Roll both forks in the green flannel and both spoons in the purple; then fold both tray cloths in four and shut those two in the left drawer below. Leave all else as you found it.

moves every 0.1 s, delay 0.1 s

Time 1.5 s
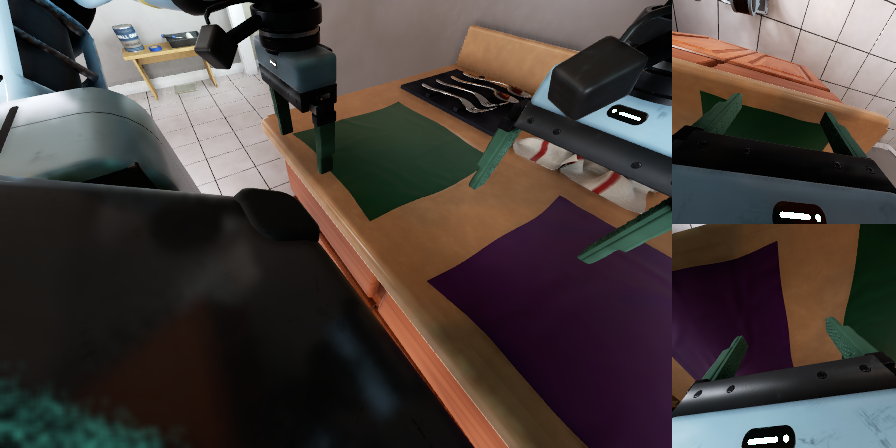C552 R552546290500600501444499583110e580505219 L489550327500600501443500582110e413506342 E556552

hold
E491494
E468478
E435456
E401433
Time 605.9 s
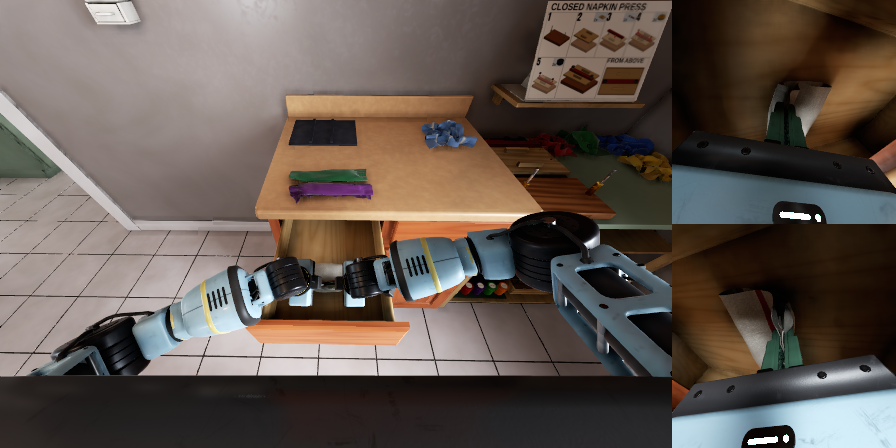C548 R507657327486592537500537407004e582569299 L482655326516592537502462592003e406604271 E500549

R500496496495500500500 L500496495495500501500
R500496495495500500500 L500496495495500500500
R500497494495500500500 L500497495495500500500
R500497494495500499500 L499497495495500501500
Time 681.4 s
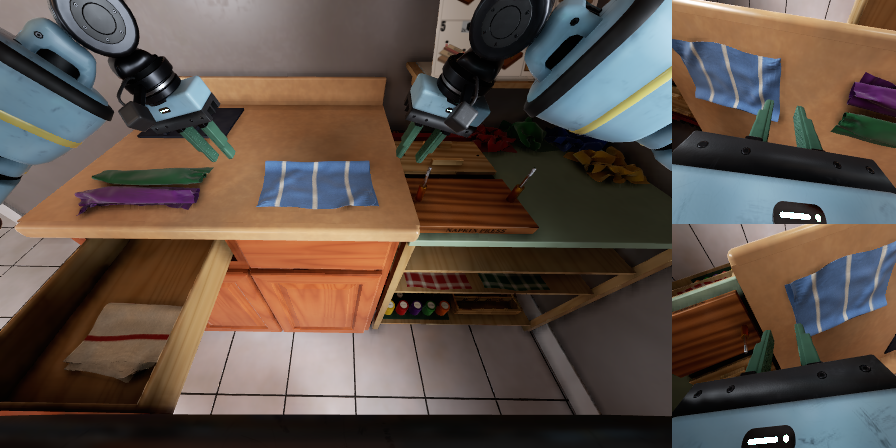C548 R536558346478594526403476507031e607530286 L445562350527595518404524514031e392544287 E500549

R511492486505516496500 L522501502502516507500
R511492486505516496500 L523501502502516506500
R511491485505517496500 L522501503501516507500
R512492484504517496500 L522501503501516507500
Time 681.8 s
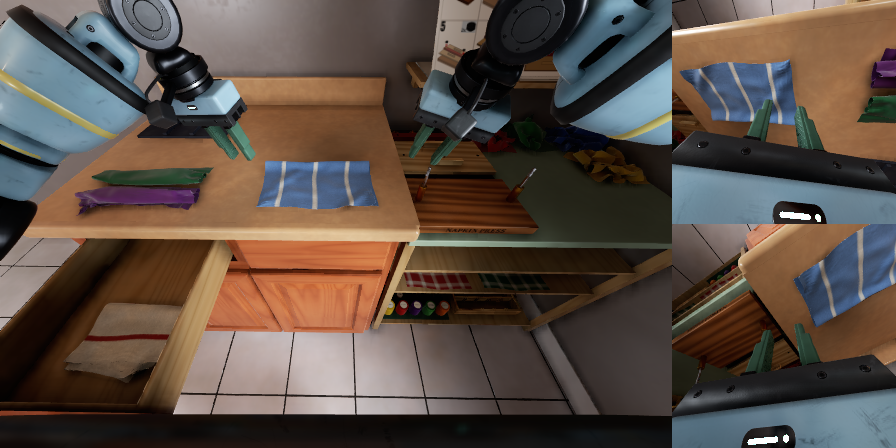C548 R541555340491593537406479529031e611526283 L455563351521597514408514537033e401542292 E500549

R512491485504516496500 L522501503502515507500e517488507
R511492486505516496500 L521501502502515506500
R509493487505514496500 L519501502501515506500
R507495490504503495500 L517502503501512504500
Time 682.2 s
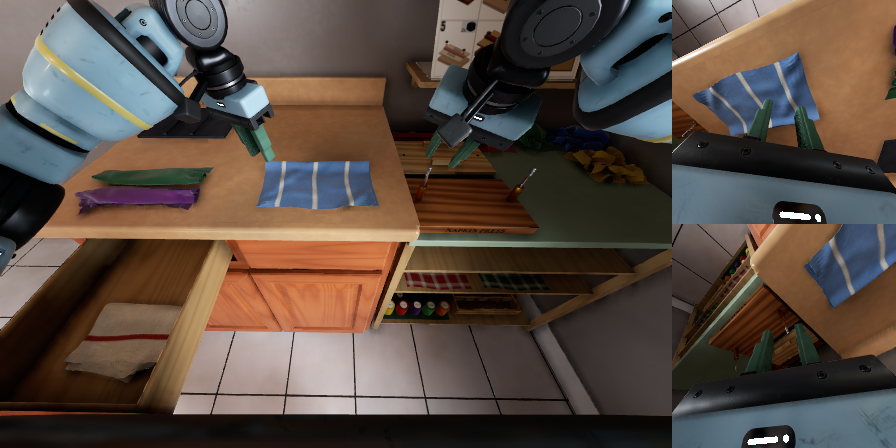C548 R546551333506590544415482549031e612523282 L464563352514598512419505558033e410538295 E500549

R505497492502490493500 L515502503501509501500
R505498494501485492500e507495493 L513503502500507500500
R503499495502484491503 L512503501500507500500
R503499495502484491500 L511503501500507499500
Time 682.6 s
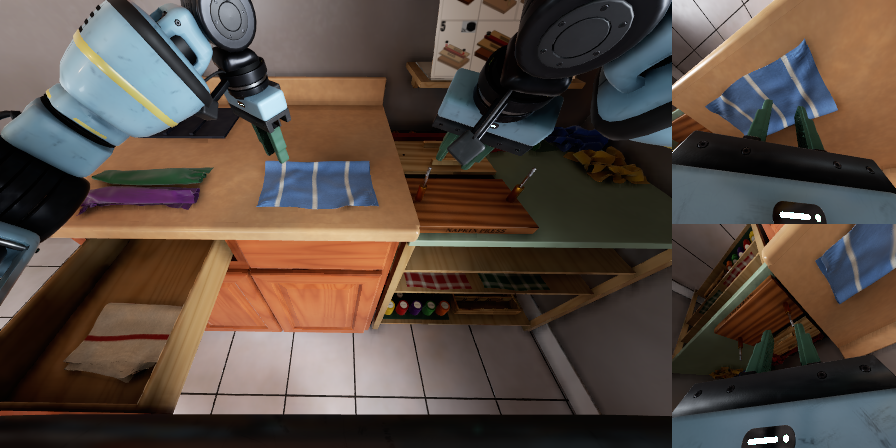C548 R548550330509587548408489537031e615521279 L470564353514598511427502569033e415538297 E500549

R502500496501484492500 L510503502500507499500
R502499496501484492500 L511503502500508500500
R503500496502484492500 L512503502500508500500
R503499496502485492500 L511503502500507499500
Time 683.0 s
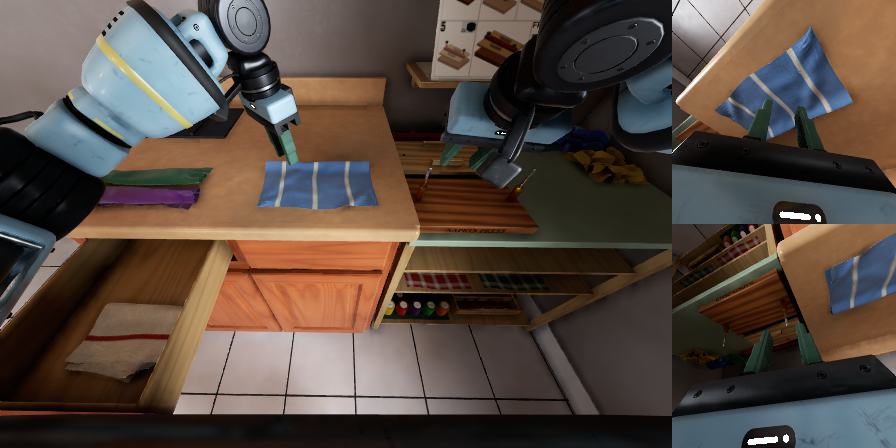C548 R549550328508585553401501514034e617522277 L475566354515598509436503577033e418538298 E500549

R502499496502485492500 L511503501500507499500
R502499496502484492500 L510503501501507500500
R502500496502484492500 L511503502500507500500
R503500496502485492500 L511503502500507500500
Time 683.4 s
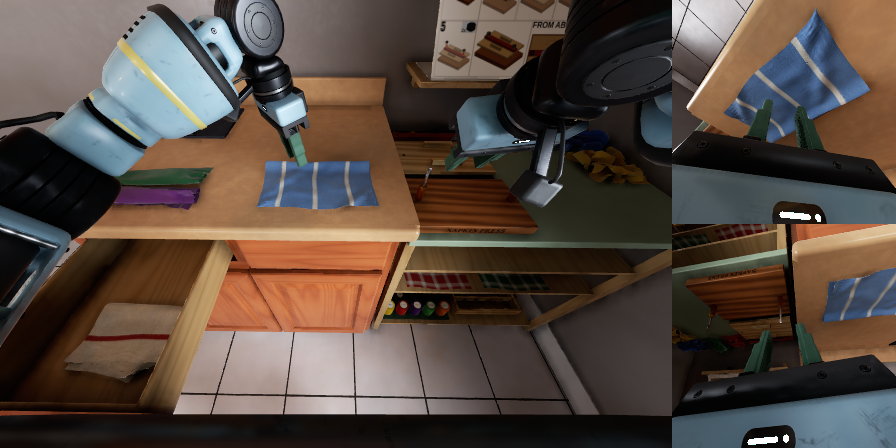C548 R550549326505582557401513490034e621522274 L480567355517598508444503583033e422538299 E500549

R502500496502485492500e507498492 L511503502500507500500
R502499495501484492500 L511503501500508500500
R502499495501484492500 L511502501500508500500
R502499496502485492500 L511502502500507499500
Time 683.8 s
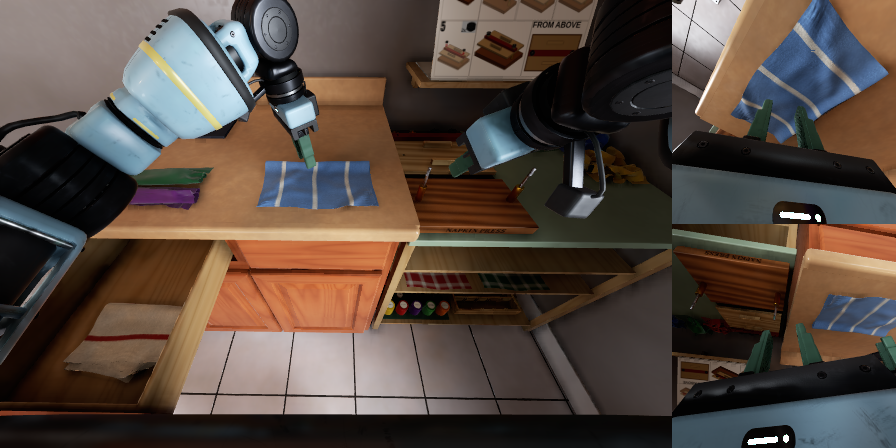C548 R552549324501580560409525468034e624522271 L485568356518598506454503589033e427538299 E500549

R502500496502485492500 L511503502500507499500
R502500495502484492500 L510504501500507500500
R502499495502484492500 L511503501501507500500
R502499495502485492500 L511503502501507500500
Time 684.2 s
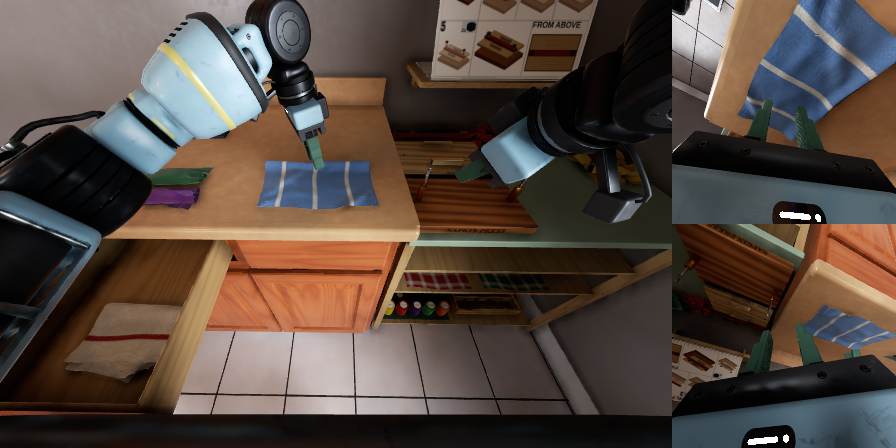C548 R552549322497578562422537449034e627523267 L489570356519598504464503593033e431538300 E500549

R502500496502485492500 L511503502500507500500
R502500496502484492500 L510503502500508500500
R502500495502484492500 L511503501500508499500
R503500495502485492500e507499489 L510503501500507499500
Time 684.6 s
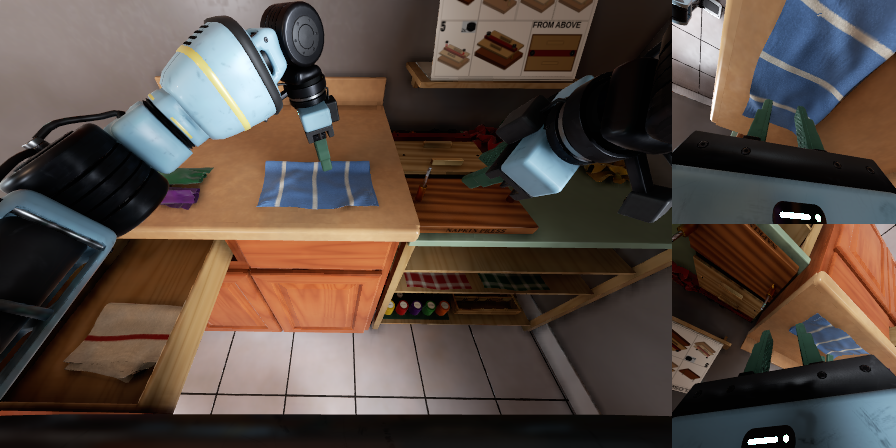C548 R553549320491577563441548434034e630525263 L494571357520598502475503597033e437538300 E500549

R502500495502485492503 L511503502500507500500
R502499495502484492500 L511502502500507500500
R502500495501484492500 L511502501500507500500
R502500495501484492500 L510503502500507500500
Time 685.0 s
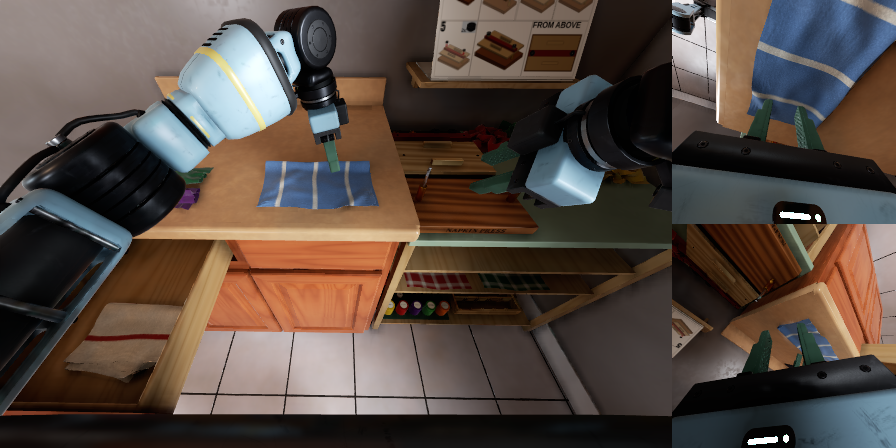C548 R554548318486576563465556425037e633525259 L499572358520598500486503599033e443537300 E500549

R501500495502485492500 L510503502500508500500
R502500495502485492500 L510503501500507499500
R502500495502486492500 L509502501501506499500
R501499497502490494500 L507502501501505500500
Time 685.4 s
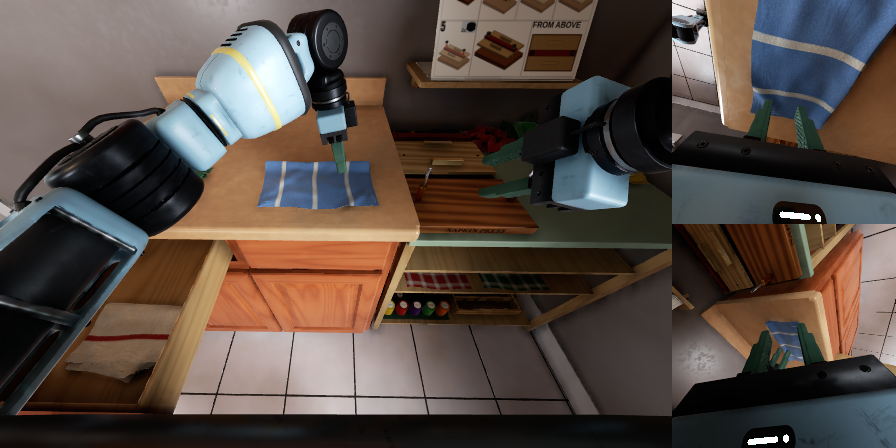C548 R555549316481577561490560421037e635527256 L503573358521598498496503600033e448537299 E500549

R501499498501493497500 L505501501500503500500
L503501501
hold
hold
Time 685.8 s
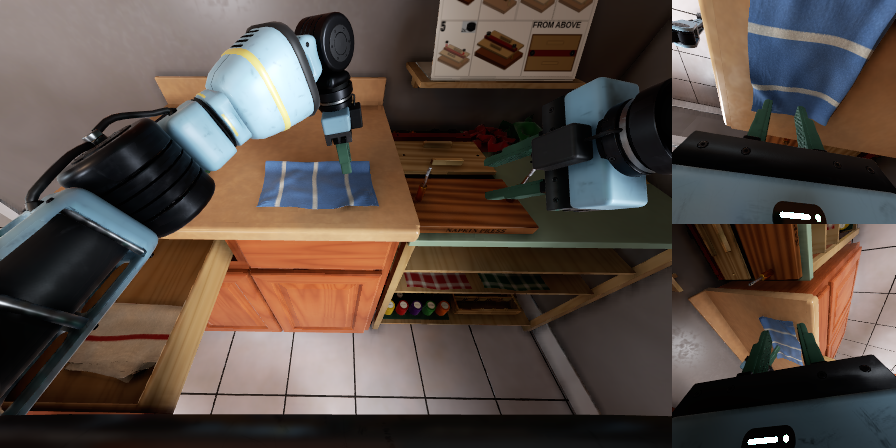C548 R555548315479577560499562421037e636527255 L505574359521598497500503600033e451536299 E500549

hold
B504498500
B515492500
B528484500
R502503504 B539478500
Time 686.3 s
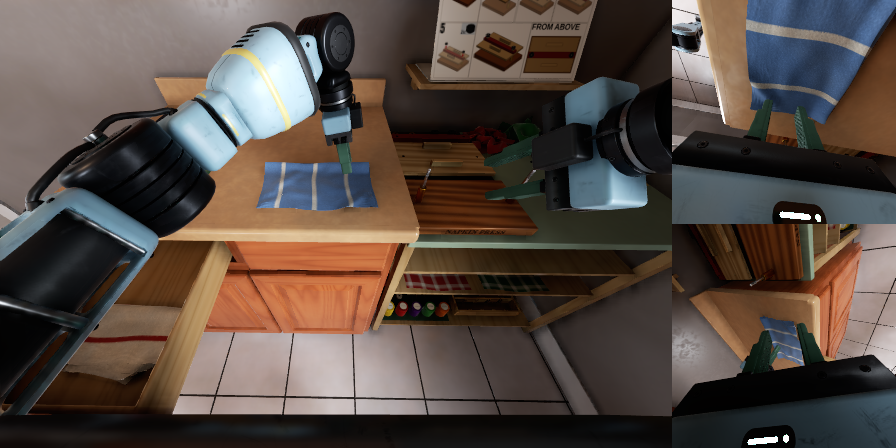C548 R556548315479577561499562422037e638527258 L505573359521598498500502600033e452536302 E500549

B543476500
B540478499
B530484499
B515492500
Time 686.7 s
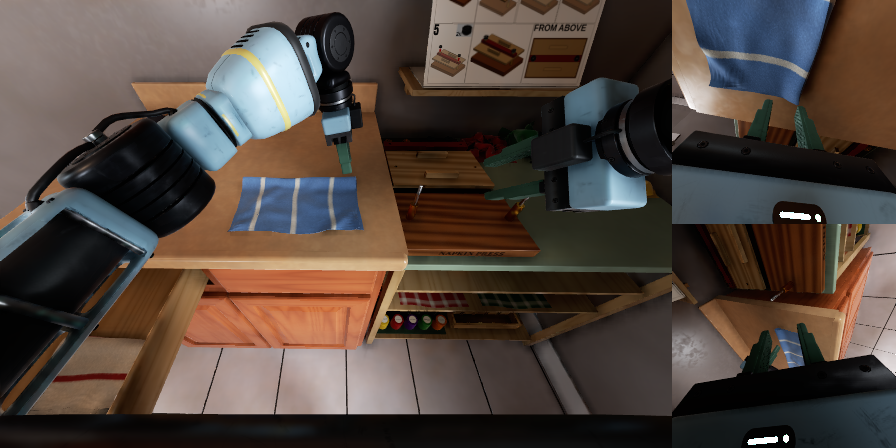C548 R555549315479577560499561421037e636527255 L505574358521598497500503600033e451536299 E500549

hold
hold
R499499498500500499500
hold
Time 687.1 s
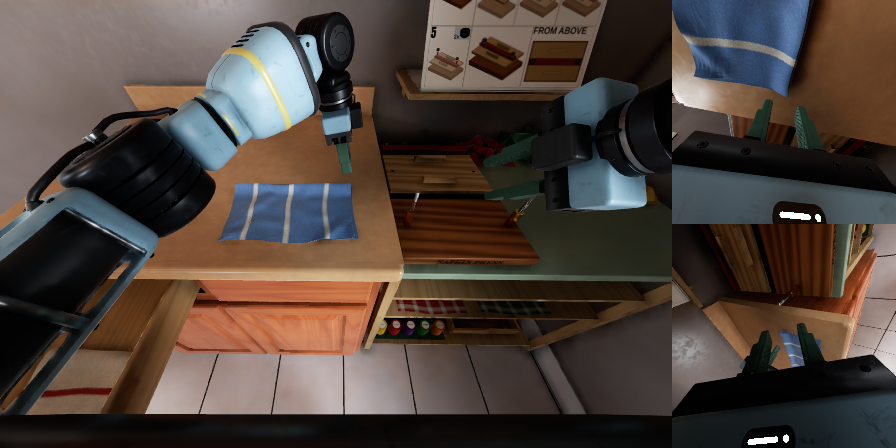C548 R555548315479577561499562421037e636527255 L505574359521598498500502600033e451536299 E500549

R501501502
hold
hold
hold
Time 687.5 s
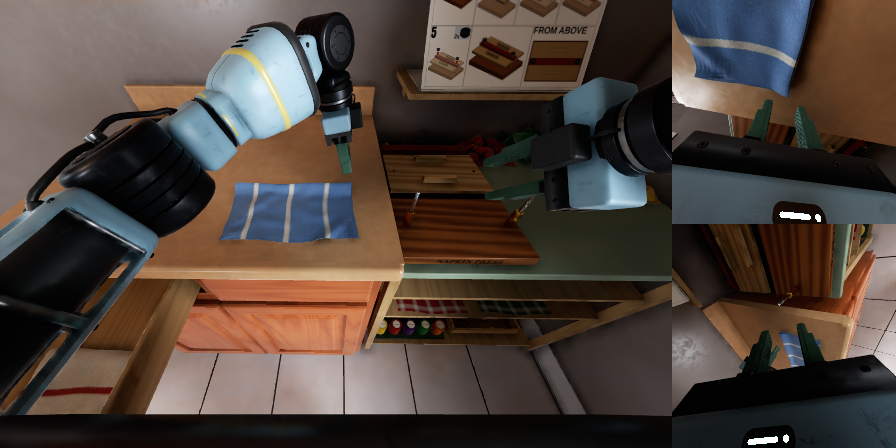C548 R555548315480577560499561421037e636527255 L505574359521598498500503600033e451536299 E500549

hold
L500503500
L499505500
L498508500499500501500
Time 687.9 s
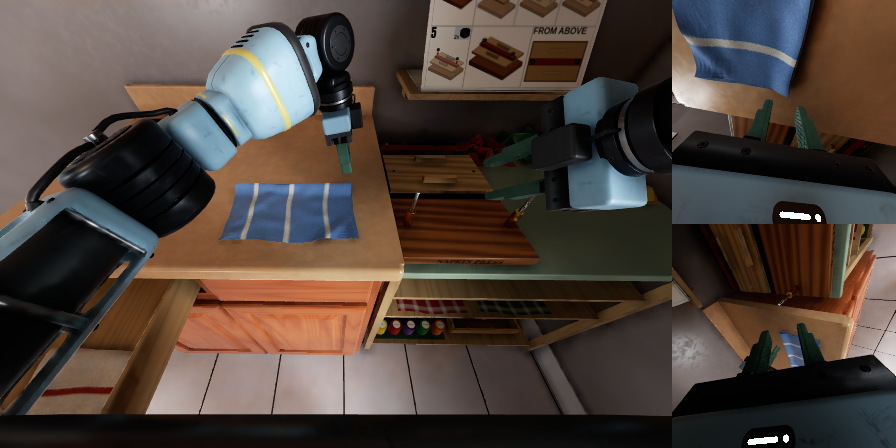C548 R555548315480577560499561421037e636527255 L505575359521598498500503600033e450537299 E500549

L498511500499500502500
L498513500499501502500
L498513500499501502500
L498513500499500502500
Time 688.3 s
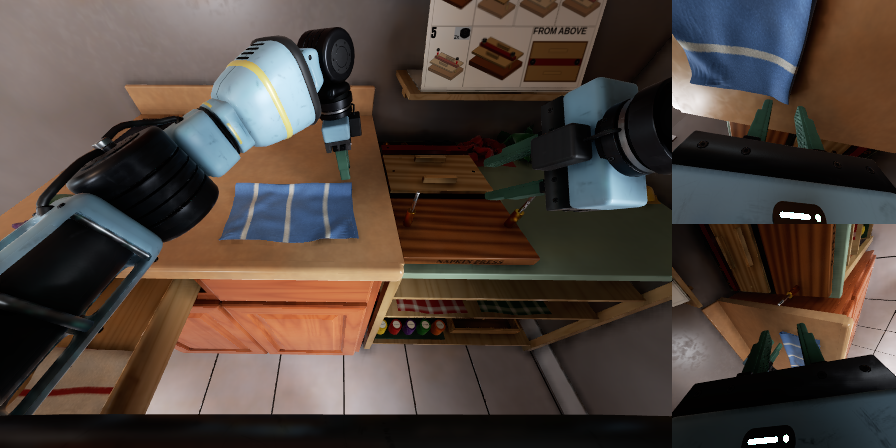C548 R555548315480577560499561421037e636527255 L504579359519598496501504600033e451539299 E500549

L498513500
L499512500500500501500
L499511500500500501500
L500509500500500501500
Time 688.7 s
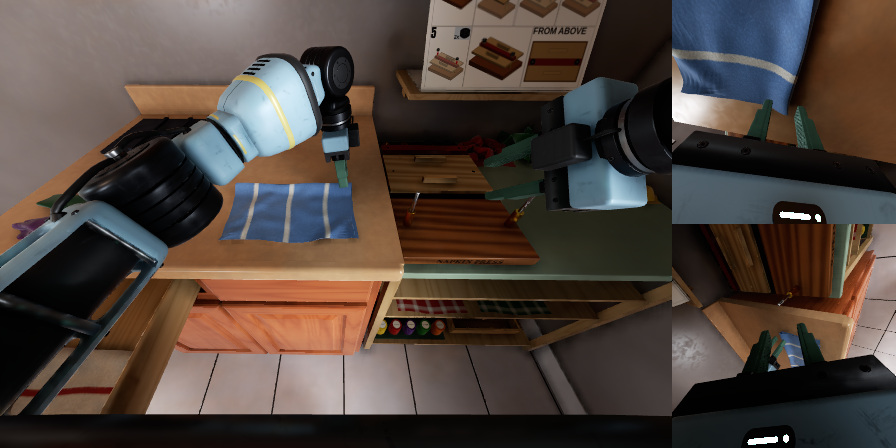C548 R555548315480577560499561421037e636527255 L503585358517599495501505600033e451542299 E500549

L500507500
L500504500
hold
hold
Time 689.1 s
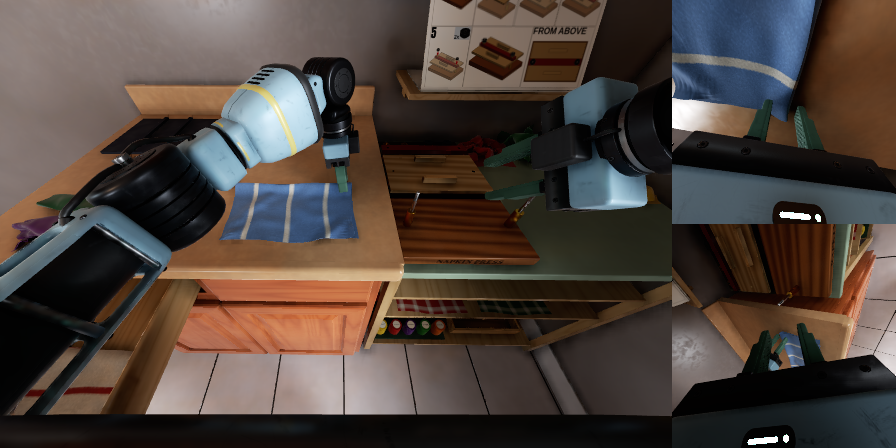C548 R555548315480577560499561421037e636527255 L503588358516599495500505600033e451543299 E500549

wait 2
L500501500
L500502500
L500503500
L501503500
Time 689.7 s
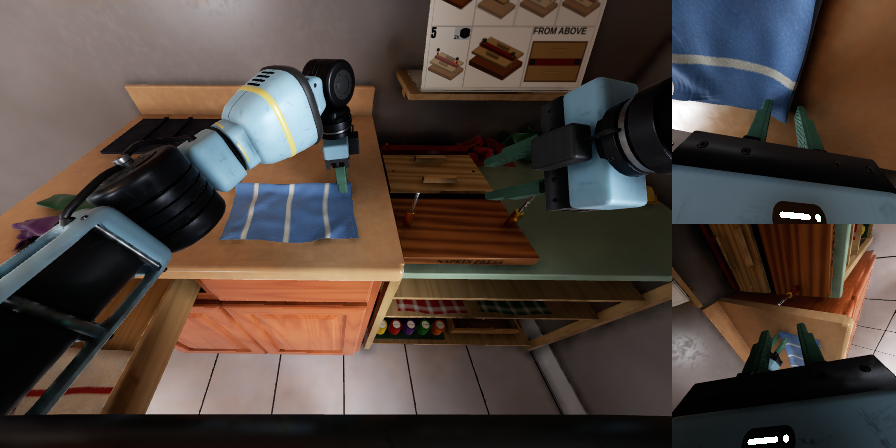C548 R555548315480577560499561421037e636527255 L503588358516599495500505600033e451543299 E500549

hold
L500501499
L500501499
hold
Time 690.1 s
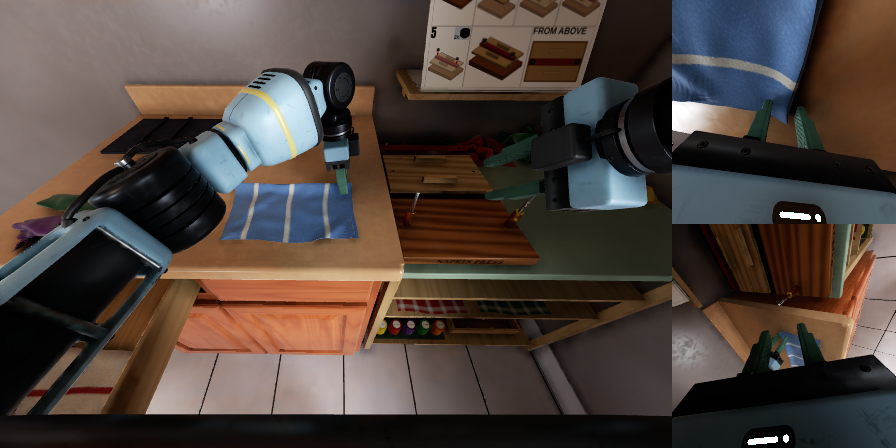C548 R555548315480577560499561421037e636527255 L503589358516599495501505600033e451544299 E500549

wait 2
L500501500
L500502500
L500502500
L500502500
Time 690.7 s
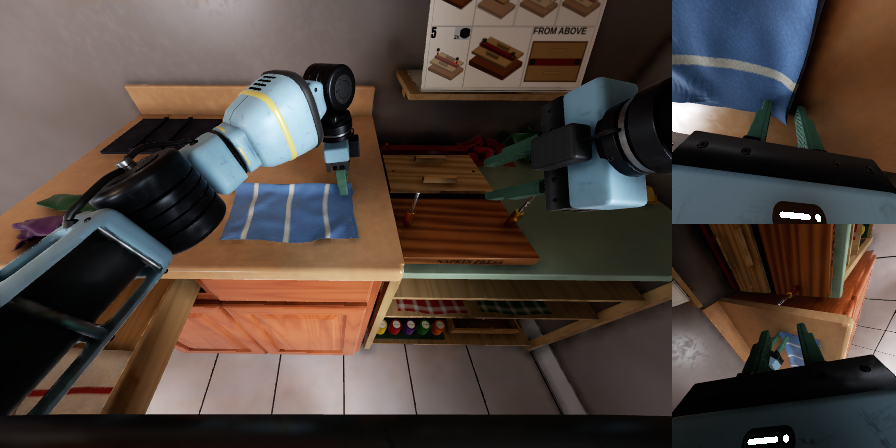C548 R555548315480577560499561421037e636527255 L503590358516599495501505600033e451544299 E500549

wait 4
L501501500
L501502500
L501503500
hold
hold
hold
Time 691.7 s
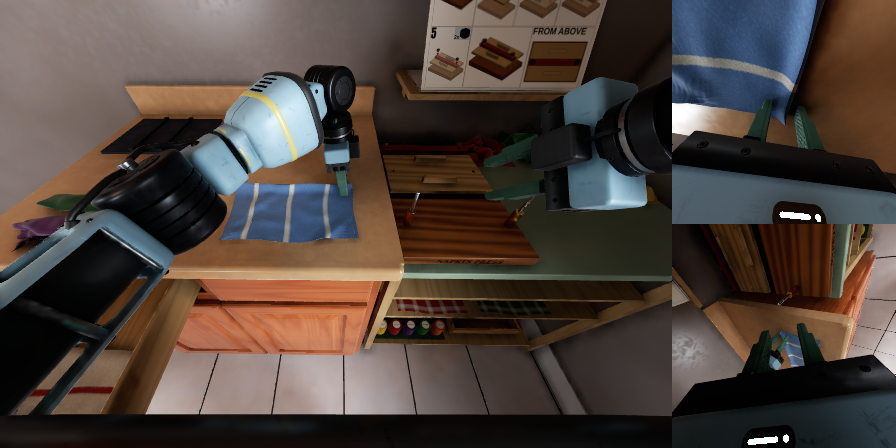C548 R555548315480577560499561421037e636527255 L503590358516599495500505600033e451544299 E500549

L501503500500500500494
hold
L500502500
hold
L500503501500500500493
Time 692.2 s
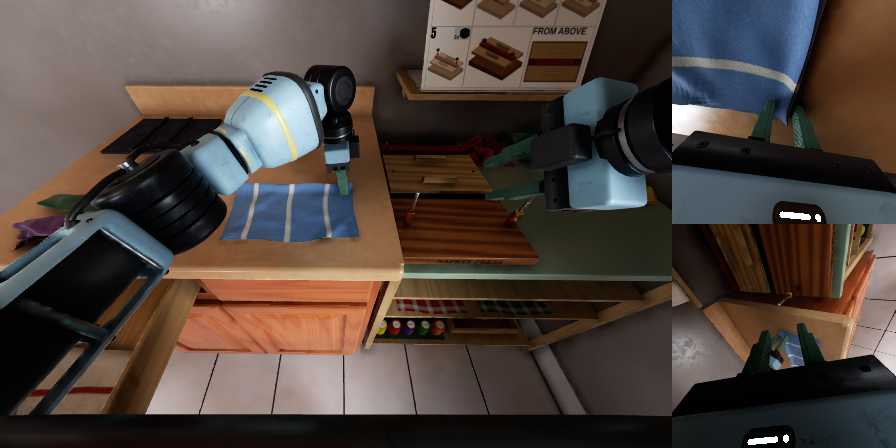C548 R555548315480577560499561421037e636527255 L503590358516599495500505600027e451544299 E500549

hold
hold
L500502500
L500502500500500500492
hold
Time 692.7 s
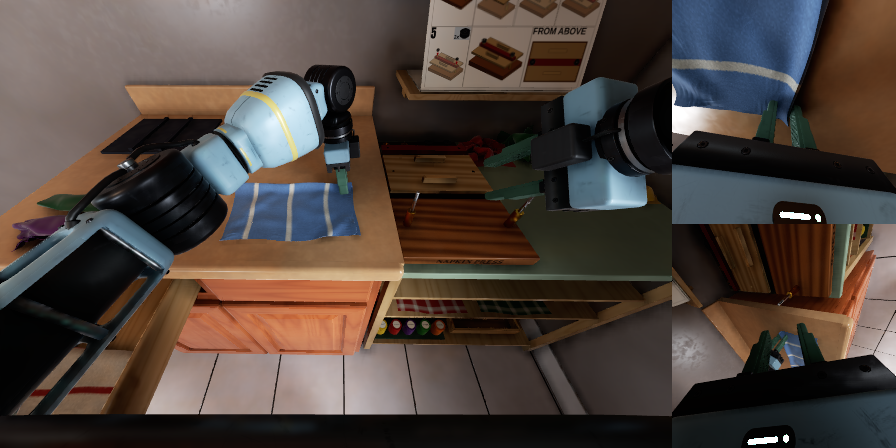C548 R555548315480577560499561421037e636527255 L503590358516599495500505600014e451544299 E500549

L500503500
hold
L500503500500500500495
hold
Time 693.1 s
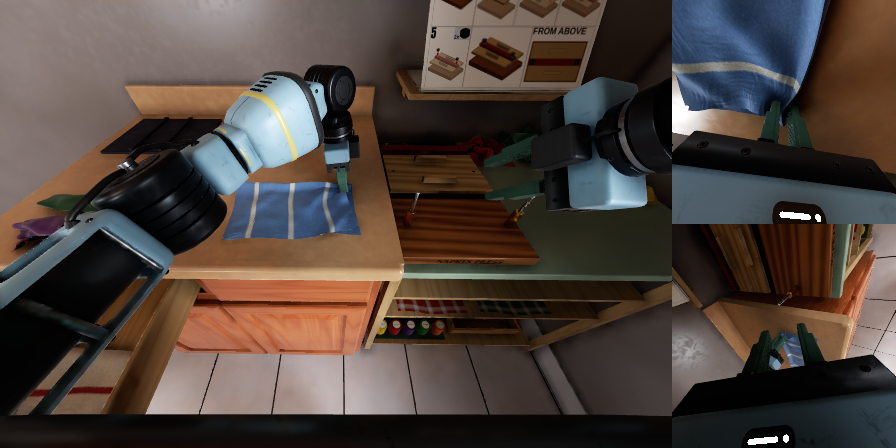C548 R555548315480577560499561421037e636527255 L503590358516599495500505600007e451544299 E500549

hold
L500502500
L500503500500500500495
hold
hold
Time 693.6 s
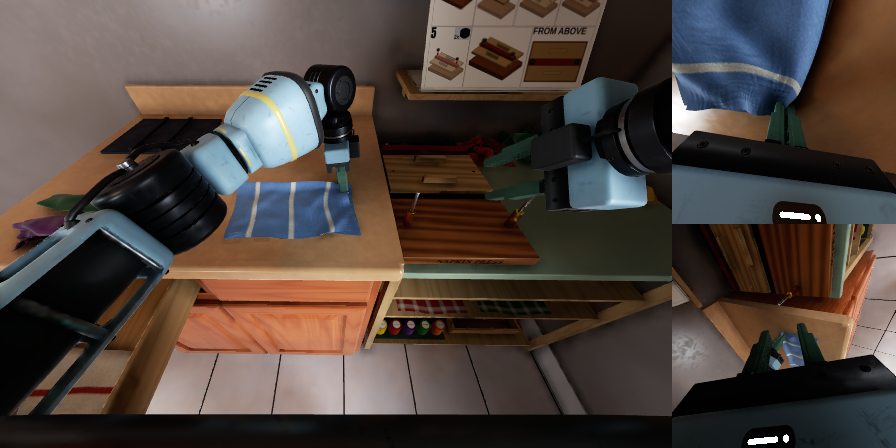C548 R555548315480577560499561421037e636527255 L503590358516599496500504600002e451544299 E500549

L500502500
hold
L500503500
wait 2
L500501501
L499501501499499500500
L497501503499498500500
L495500505500497500500
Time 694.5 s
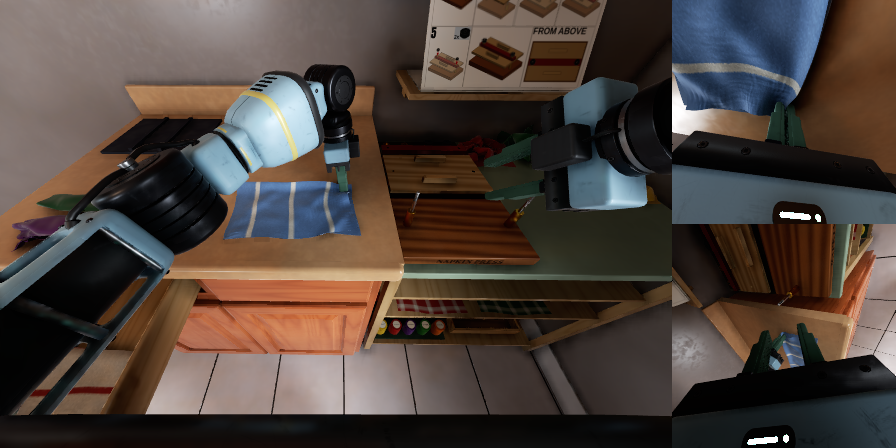C548 R555548315480577560499561421037e636527255 L503590359516599495499505600002e452544299 E500549

L493499508500494499500
L492499510500492499500
L491499511500491499500
L491499511501491499500
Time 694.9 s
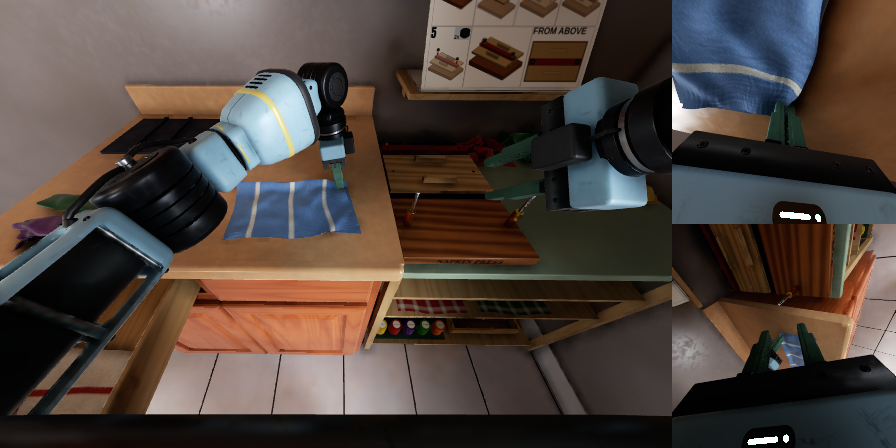C548 R555548315480577560499561421037e636527255 L500590362517598496490506599002e452543299 E500549

L489499511501490499500
L488500511500490499500
L487500511500490499500
L487500511501490499500
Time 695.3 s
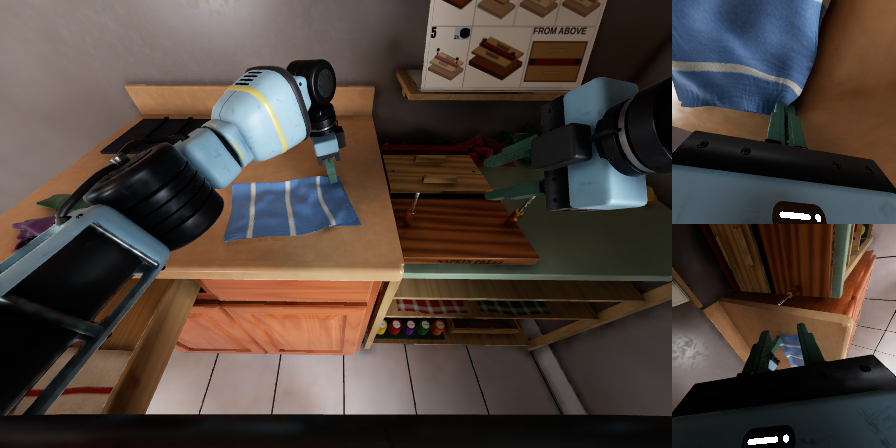C548 R555548315480577560499561421037e636527255 L495589367519598499476506597002e451542299 E500549

L485500511501490499500
L484500510500489499500
L483500509500489500500
L482500509500489500500
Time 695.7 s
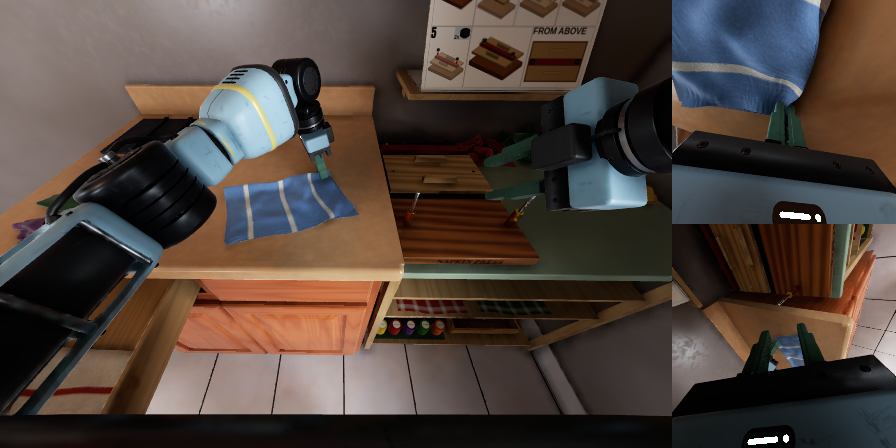C548 R555548315480577560499561421037e636527255 L488589371520598502461506592002e447542299 E500549

L482500508500489499500
L482500507501489499500
L481500505501489500500
L480500504500489500500
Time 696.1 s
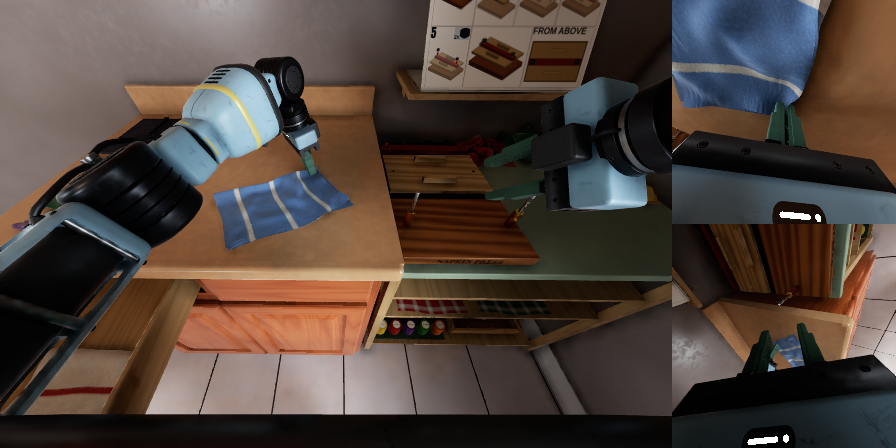C548 R555548315480577560499561421037e636527255 L480589374520598506447505584002e440544300 E500549

L480500503500489499500
L481501503500489499500
L481501502500490500500
L481500501500490500500e479501497
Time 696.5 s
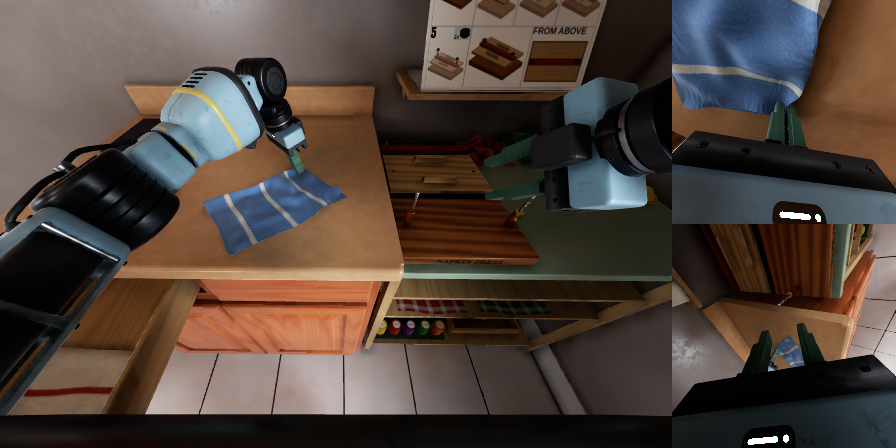C548 R555548315480577560499561421037e636527255 L472589375519598510433506574002e432546300 E500549

L482500499501490500500
L482500498501490500500
L483501497500491499500
L483500497500491499500
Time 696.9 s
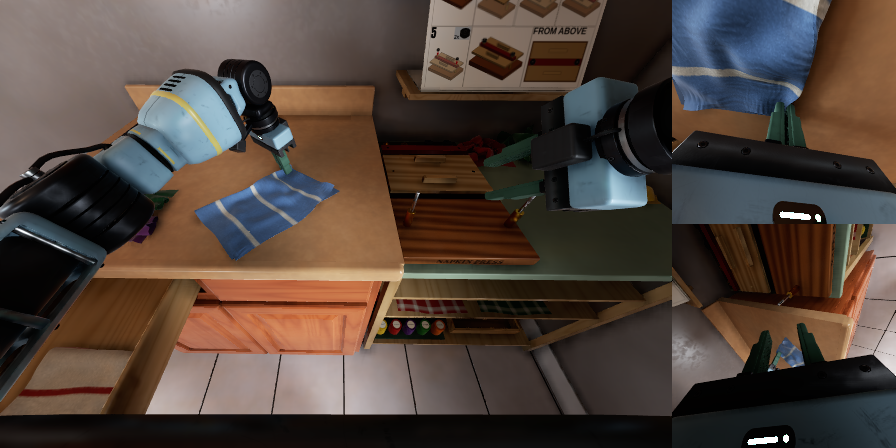C548 R555548315480577560499561421037e636527255 L464589375518597514423505564002e423547298 E500549

L484501497500491500500
L485500497500491500500
L488500497500493500500
L492500498500496500500
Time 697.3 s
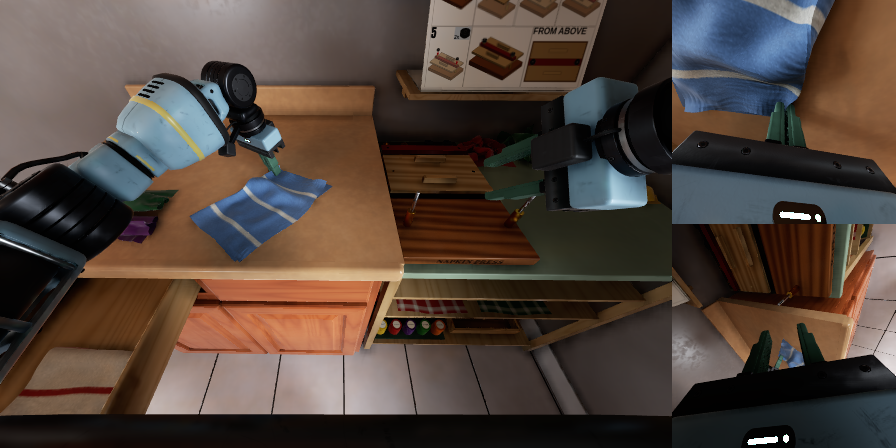C548 R555548315480577560499561421037e636527255 L457589374516597516415505553002e416549297 E500549

L496500499
L499500500
hold
hold
L500500500500500500526
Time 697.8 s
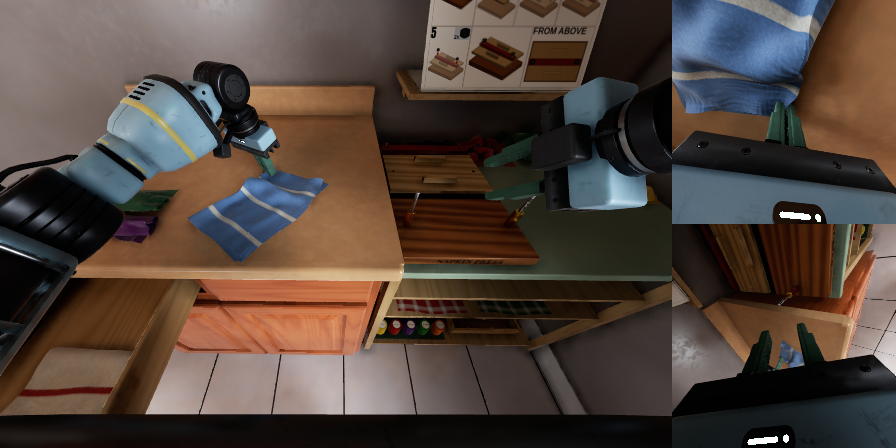C548 R555548315480577560499561421037e636527255 L455589373516597516414505551002e415549297 E500549

hold
hold
hold
hold
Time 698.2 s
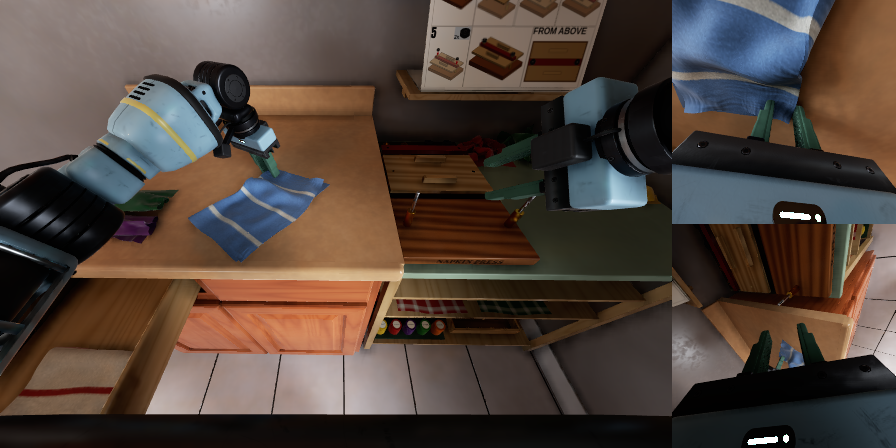C548 R555548315480577560499561421037e636527255 L455589373516597516414505551028e415549297 E500549

hold
L500498500500500500480
L500496500500500500496
L499492499
L498490498499499501507
